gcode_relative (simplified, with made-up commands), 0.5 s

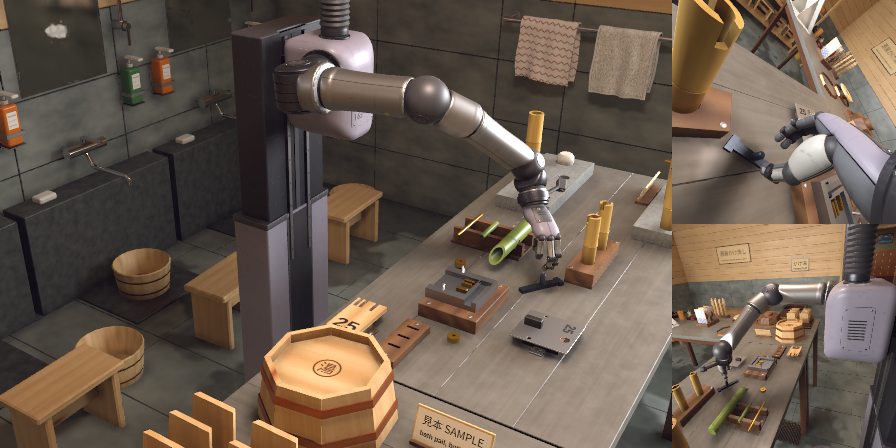R 572 1 66, 0 0 -100, 73 -69 0, 32, tips 13 15 105, 20 59 105, 5 60 105, -8 34 55. Base. Camera 1026 -1450 874, -50 74 -44, 83 56 0

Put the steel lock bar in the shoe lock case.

G91 G1 X-0.3 Y-0.3 Z-0.2 A0.0 B0.0 C0.0 S22.4
M100 (thumb) -0.3 4.2 -0.7
M100 (index) 0.0 -1.4 0.0
M100 (middle) 0.0 -2.2 -0.4
M100 (ring) 0.0 0.0 -1.0
